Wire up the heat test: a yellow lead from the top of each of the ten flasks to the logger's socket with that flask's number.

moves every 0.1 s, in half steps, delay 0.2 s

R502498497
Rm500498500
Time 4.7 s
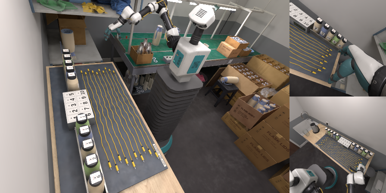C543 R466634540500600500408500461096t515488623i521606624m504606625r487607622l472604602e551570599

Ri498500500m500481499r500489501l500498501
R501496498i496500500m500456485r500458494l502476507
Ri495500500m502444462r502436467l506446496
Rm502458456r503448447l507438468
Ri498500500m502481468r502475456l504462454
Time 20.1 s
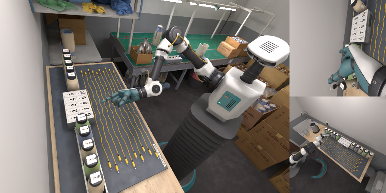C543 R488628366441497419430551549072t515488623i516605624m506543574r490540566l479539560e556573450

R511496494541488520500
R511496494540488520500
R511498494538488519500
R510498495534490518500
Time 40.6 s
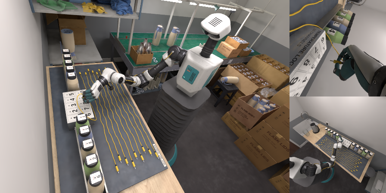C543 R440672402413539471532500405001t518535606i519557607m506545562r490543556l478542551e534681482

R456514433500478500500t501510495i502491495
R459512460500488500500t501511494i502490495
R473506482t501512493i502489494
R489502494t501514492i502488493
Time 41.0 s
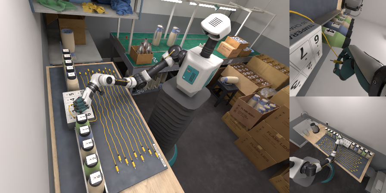C543 R433675385419540456548500412000t519536606i519557607m506545562r490543556l478542551e527672467

Rt501510494i502491495
Rt500506497i501495498
hold
hold
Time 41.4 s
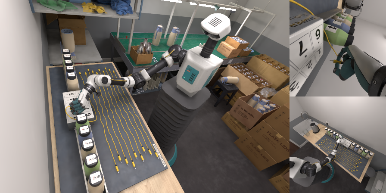C543 R430676383420539455548500413000t519536606i520556607m506545562r490543556l478542551e524668464

hold
R499506497493500502500
R498516495487500502500
R496528494481500500500
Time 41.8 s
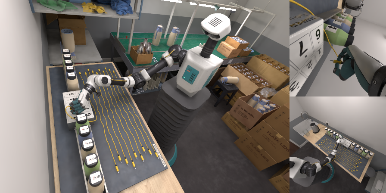C543 R430676383420539455548499413000t519535606i519557608m506545562r490543556l478542551e524668464

R496530494478500501500
R497528497480500501500
R498520499485500501500
hold
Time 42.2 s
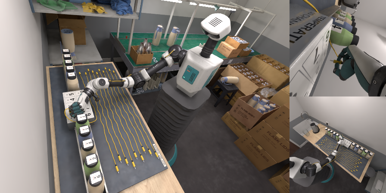C543 R428682382419533450548488413000t519535606i519557608m506545562r490543556l478542551e524668465

hold
R504494499
hold
hold
R504502499497500501500
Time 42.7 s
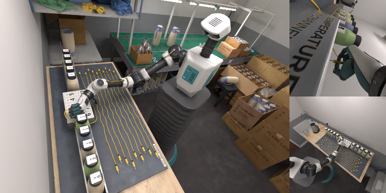C543 R428684382419530449548484414000t519535606i519557608m506545562r490543556l478542551e523668466

R506508500496500501500
R506510500496500501500
R506508500497500503500
R506508502497500503500
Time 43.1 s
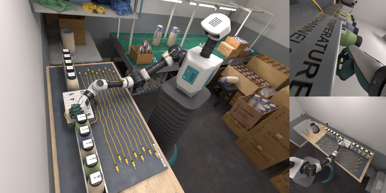C543 R428685382419529448548482414000t519535606i519557608m506545562r490543556l478542551e523668467

R504508501
R504504501497500501500
Rt501507496i501493496
Rt501509495i501492495
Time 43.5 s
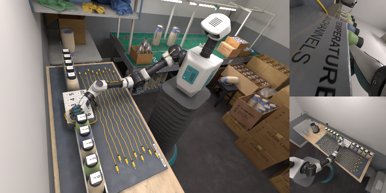C543 R428687382419526448549481415000t518535606i519557608m506545562r490543556l478542551e523669467

Rt502510495i502490495
Rt502512494i502490494
Rt503518489i503484490m500500501r500500501
R504502499t504523484i504479485
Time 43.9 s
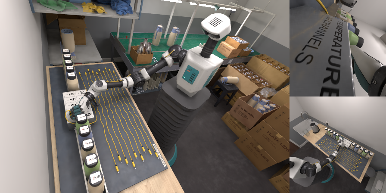C543 R428687382419526448549481415000t518536606i519557607m506545562r490543556l478542551e523669467

R504504499
R505506498502498501500t504524484
R505508498m500500499r500500499
R505510498
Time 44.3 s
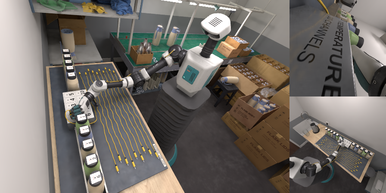C543 R428688382419526448549481415000t518536606i519556607m506545563r490543556l478542551e523668467

R505508498499500497500
R504512499498500495500
R506514500496500494500
R506516500495500496500
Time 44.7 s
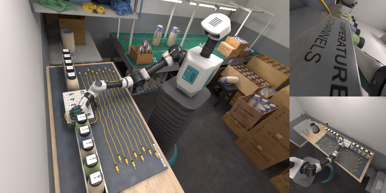C543 R428689382419526447549481415000t518536606i519556607m506545562r490543556l478542551e523668467

R506518500497500501500
R508518501501500509500
R509518499507500511500
R508518496513500505500
